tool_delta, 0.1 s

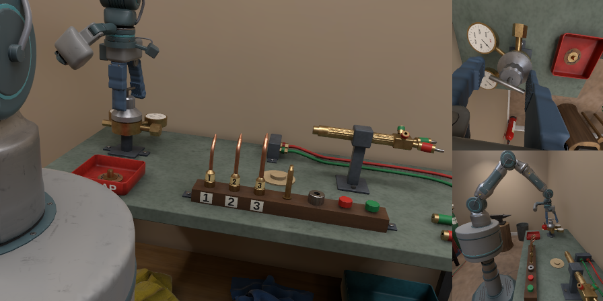R -221 276 970, 0 100 1, -33 1 -94, 72. Camera 404, 3 36 93, 100 -9 0

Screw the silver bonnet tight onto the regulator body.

R513496500499501442500
